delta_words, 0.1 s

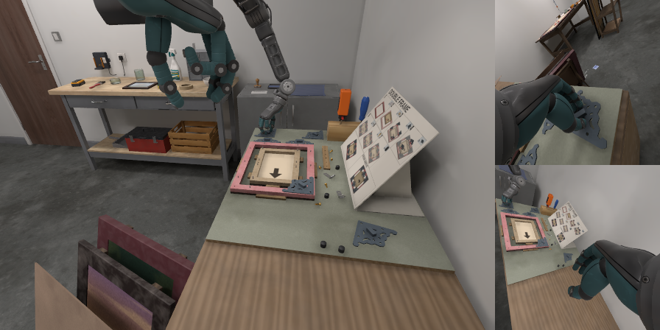R -72 93 339, 0 100 0, 88 0 47, 34, tips 15 22 124, 24 71 125, 6 71 125, -10 40 66. L 75 522 1187, -1 100 0, 84 0 55, 25, tips 15 -27 125, 23 -66 126, 6 -67 126, -10 -40 66. Base. Camera 1392, -2 52 86, 100 5 0

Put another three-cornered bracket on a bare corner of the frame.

R close 1t500500500i500500500r500500500 L right 0 tipaway 0 close 8t500494500i500507500m500506500r500500500 B500500500
